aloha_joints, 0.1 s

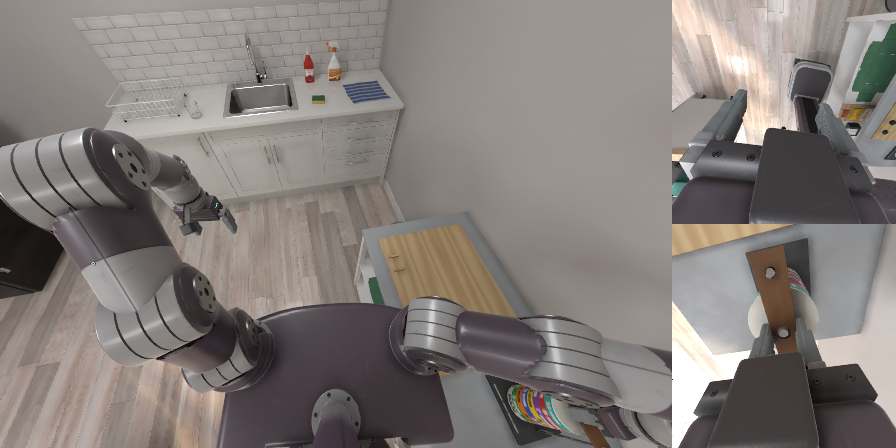R joints 111 62 1 83 0 34 -119, -112 -637 244, 0 0 -100, 14 -99 0, 31. L joints 23 11 22 103 0 44 -23, 388 329 432, 0 0 -100, 0 -100 0, 94. Torso joints 951. Base. Camera 10 -6 994, 55 -3 -83, -6 -100 0
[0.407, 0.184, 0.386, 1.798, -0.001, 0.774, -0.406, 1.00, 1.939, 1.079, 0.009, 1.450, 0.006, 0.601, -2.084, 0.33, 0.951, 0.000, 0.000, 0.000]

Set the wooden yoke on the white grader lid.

[0.407, 0.184, 0.386, 1.798, -0.001, 0.774, -0.406, 1.00, 1.940, 1.091, 0.014, 1.445, 0.006, 0.589, -2.084, 0.23, 0.951, 0.000, 0.000, 0.000]
